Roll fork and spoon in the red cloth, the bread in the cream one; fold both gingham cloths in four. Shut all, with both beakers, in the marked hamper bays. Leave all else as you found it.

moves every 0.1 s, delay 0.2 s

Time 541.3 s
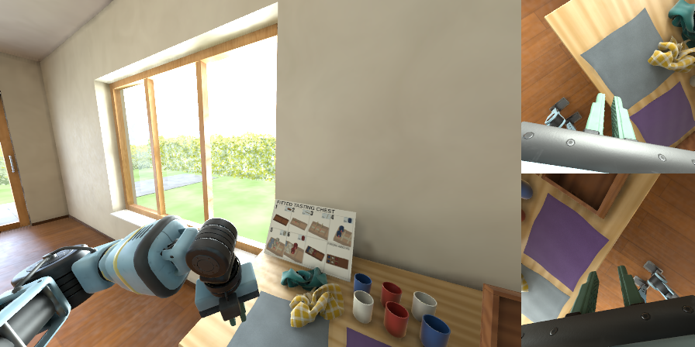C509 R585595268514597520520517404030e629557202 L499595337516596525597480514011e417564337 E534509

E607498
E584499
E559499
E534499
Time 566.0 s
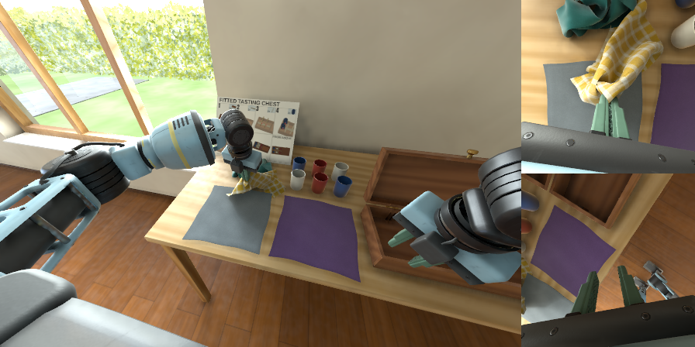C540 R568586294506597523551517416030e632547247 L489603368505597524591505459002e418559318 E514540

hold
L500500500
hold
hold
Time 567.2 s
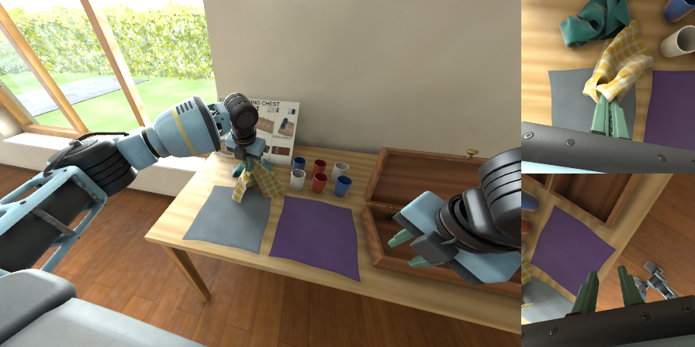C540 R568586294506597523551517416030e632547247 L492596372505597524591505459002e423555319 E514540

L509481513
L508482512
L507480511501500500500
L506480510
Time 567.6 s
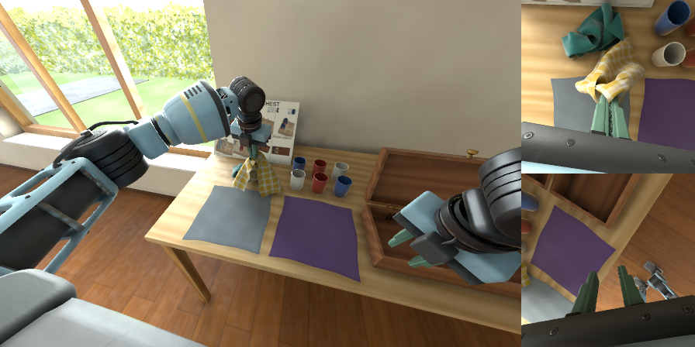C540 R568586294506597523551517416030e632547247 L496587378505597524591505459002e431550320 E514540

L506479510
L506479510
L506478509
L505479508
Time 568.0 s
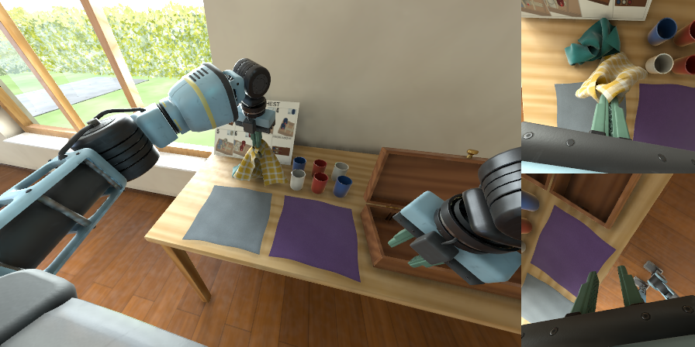C540 R568586294506597523551517416030e632547247 L499579382505597524591505459002e438545321 E514540

L504478506
L502477504
L501476501
L500476500
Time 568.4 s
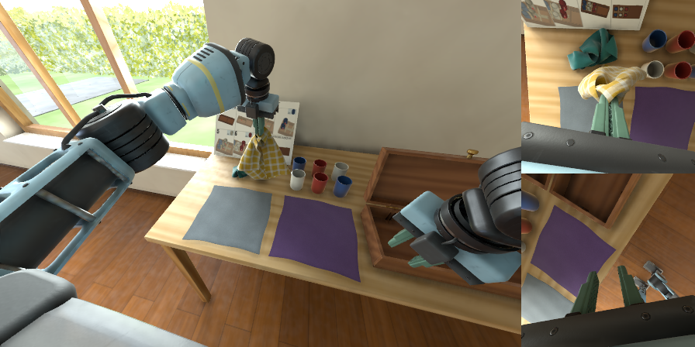C540 R568586294506597523551517416030e632547247 L501569385506597524591505459002e445539320 E514540

L500477500
L500480500
L500486500
L500493500
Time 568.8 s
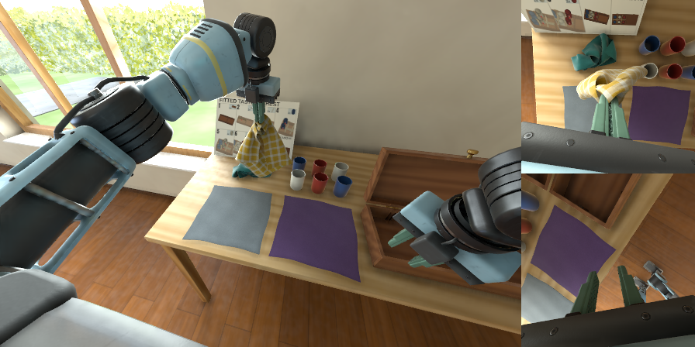C540 R568586294506597523551517416030e632547247 L501559385506597525591505458002e449533318 E514540

L500498500
hold
hold
hold
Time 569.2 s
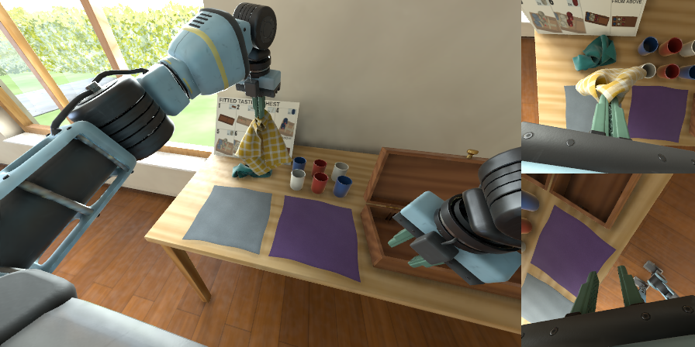C540 R568586294506597523551517416030e632547247 L501556385505597525591505459002e451531317 E514540

hold
hold
hold
hold
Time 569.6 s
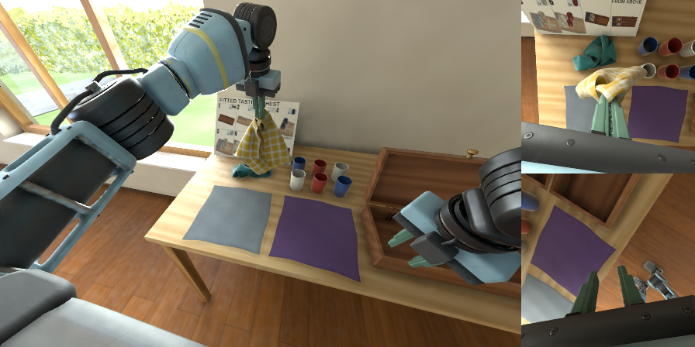C540 R568586294506597523551517416030e632547247 L501556385505597525591505459002e451530317 E514540

hold
hold
hold
hold
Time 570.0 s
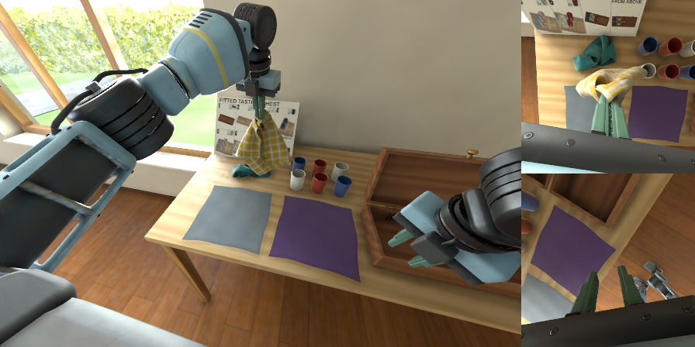C540 R568586294506597523551517416030e632547247 L501556385505597525591505458002e451530317 E514540

hold
hold
hold
hold
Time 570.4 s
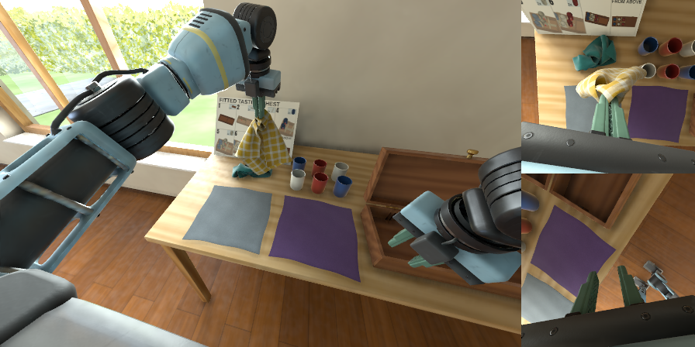C540 R568586294506597523551517416030e632547247 L501556385505597525591505459002e451530317 E514540

hold
hold
hold
hold
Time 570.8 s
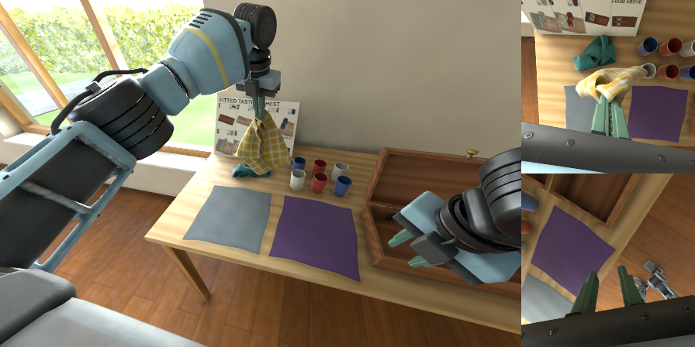C540 R568586294506597523551517416030e632547247 L501556385505597525591505459002e451530317 E514540

hold
hold
hold
L497499493499498500500e488499500
L493497484499497499500e476500504
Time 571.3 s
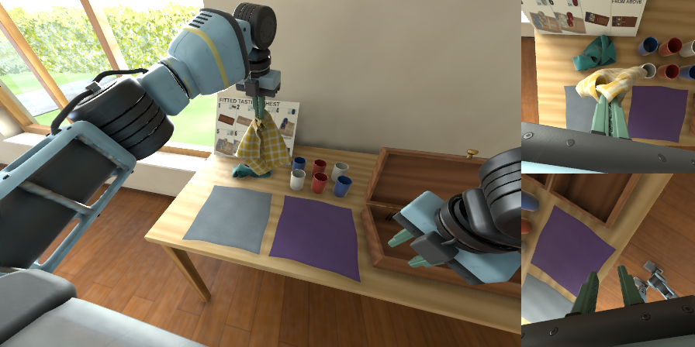C540 R568586294506597523551517416030e632547247 L501556385505597525591505459002e451530317 E514540

L489495475498495499500e467502503
L487494469497494499500
L487493467497493499500
L487494467497493498500e468494498
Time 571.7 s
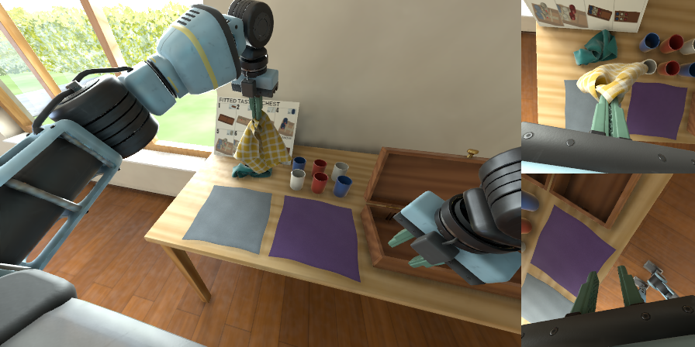C540 R568585294506597523551517416030e632547247 L499554379505597524593504463002e442530318 E514540

Re501498499 L487494467498493498500e468486494
L486493466498493499500e470481492
L485498466497493499500e472487492
L486496467497493498500e473491492
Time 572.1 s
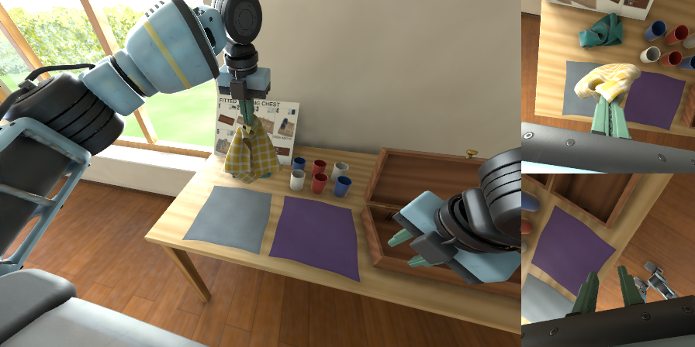C540 R568585294506597523551517416030e632547247 L493552365505597522596501472002e428528317 E514540

L485502468497492499500e475497493
L485500468497492499500e475491490
L484502467497492499500e475491489
L484502467498492499500
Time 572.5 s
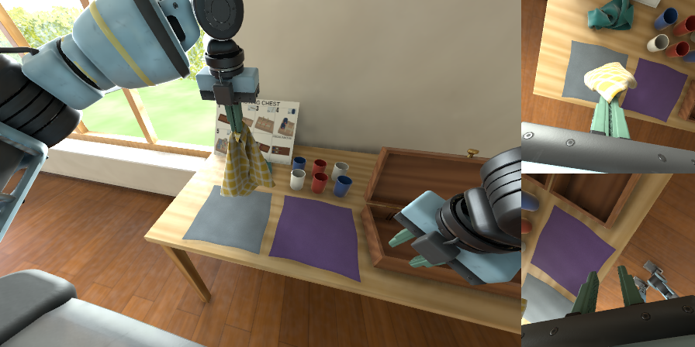C540 R568585294506597523551517416030e632546247 L486551350504598519598499482002e416524314 E514540

L485503467498492499500
L485502468497492499500
L488501473497494499500
L491501480498496499500
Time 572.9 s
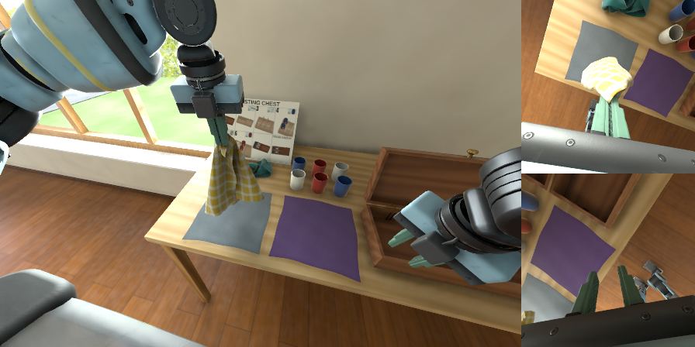C540 R568585294506597523551517416030e633547247 L479552336503599517600497494002e406523310 E514540

L495501490
L498500497500499500500
L500500500
hold
